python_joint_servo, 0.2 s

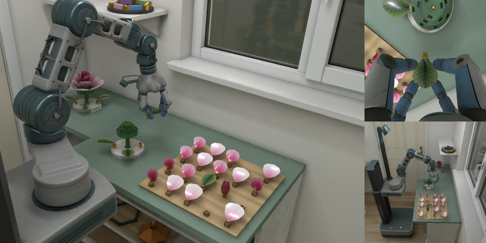R joints -66 67 23 99 10 50 -11, 558 105 177, 13 -11 -99, 99 5 12, 45, tips 0 -32 157, 32 0 158, 0 31 157, -31 0 157. Torso joints 578. Base. Camera -369 -664 771, 73 51 -47, 59 -81 4
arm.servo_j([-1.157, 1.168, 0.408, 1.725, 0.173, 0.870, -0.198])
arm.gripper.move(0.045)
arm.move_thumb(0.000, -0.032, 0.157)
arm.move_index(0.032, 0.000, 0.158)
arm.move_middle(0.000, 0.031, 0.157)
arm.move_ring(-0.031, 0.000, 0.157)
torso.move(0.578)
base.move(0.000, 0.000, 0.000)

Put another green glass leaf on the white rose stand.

arm.servo_j([-1.180, 1.180, 0.498, 1.733, 0.152, 0.778, -0.125])
arm.gripper.move(0.030)
arm.move_thumb(0.000, -0.027, 0.155)
arm.move_index(0.021, -0.001, 0.154)
arm.move_middle(0.001, 0.022, 0.154)
arm.move_ring(-0.023, -0.001, 0.154)
